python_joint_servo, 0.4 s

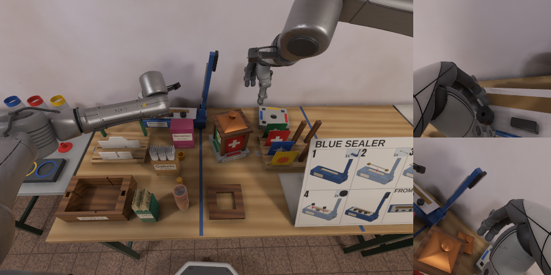R joints 85 61 -65 113 -111 76 -117, 583 -114 323, 0 0 -100, 98 19 0, 64, tips 12 11 134, 26 91 135, 7 91 136, -11 43 71. L joints 56 44 -69 91 33 -86 103, 735 249 84, 0 -2 -100, -76 -65 1, 32, tips 15 -27 134, 26 -75 135, 6 -75 135, -11 -43 71. Torso joints 761. Base. Head 2 50. Camera 133 3 654, 63 3 -77, 4 -100 0
right.servo_j([1.490, 1.072, -1.142, 1.974, -1.939, 1.328, -2.050])
right.gripper.move(0.064)
right.move_thumb(0.012, 0.011, 0.134)
right.move_index(0.026, 0.091, 0.135)
right.move_middle(0.007, 0.091, 0.136)
right.move_ring(-0.011, 0.043, 0.071)
left.servo_j([0.984, 0.760, -1.199, 1.594, 0.577, -1.505, 1.791])
left.gripper.move(0.032)
left.move_thumb(0.015, -0.027, 0.134)
left.move_index(0.026, -0.075, 0.135)
left.move_middle(0.006, -0.075, 0.135)
left.move_ring(-0.011, -0.043, 0.071)
torso.move(0.761)
base.move(0.000, 0.000, 0.000)
head.move(0.041, 0.878)

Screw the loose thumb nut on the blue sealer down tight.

right.servo_j([1.491, 1.072, -1.142, 1.977, -1.939, 1.329, -2.048])
right.move_thumb(0.012, 0.010, 0.134)
right.move_ring(-0.011, 0.043, 0.070)
left.servo_j([1.032, 0.535, -1.095, 1.299, 0.656, -1.899, 2.237])
left.gripper.move(0.021)
left.move_thumb(0.016, -0.034, 0.134)
left.move_index(0.026, -0.070, 0.135)
left.move_middle(0.006, -0.069, 0.135)
